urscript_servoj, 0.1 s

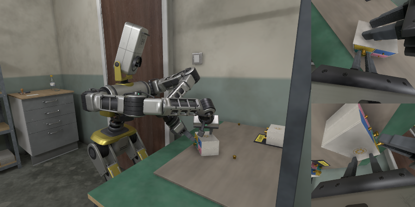R joints 92 2 -99 56 136 -67 108, 478 127 95, -27 60 -75, -91 -41 0, 36. L joints 109 5 -120 112 73 -95 147, 424 86 62, 52 48 -71, 67 -74 -1, 13. Torso joints 298. Base. Camera 844 -687 434, -63 75 -21, 77 64 -3
servoj([1.6120, 0.0416, -1.7311, 0.9804, 2.3719, -1.1634, 1.8915]) # right
rq_move(172) # right
servoj([1.9034, 0.0951, -2.0900, 1.9540, 1.2728, -1.6608, 2.5692]) # left
rq_move(224) # left
set_torso([0.298])
set_base([0.000, 0.000, 0.0000])

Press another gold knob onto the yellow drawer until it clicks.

servoj([1.5982, 0.0302, -1.7468, 0.9697, 2.3586, -1.1627, 1.8873]) # right
rq_move(171) # right
servoj([1.9051, 0.1020, -2.0915, 1.9584, 1.2721, -1.6604, 2.5674]) # left
rq_move(255) # left
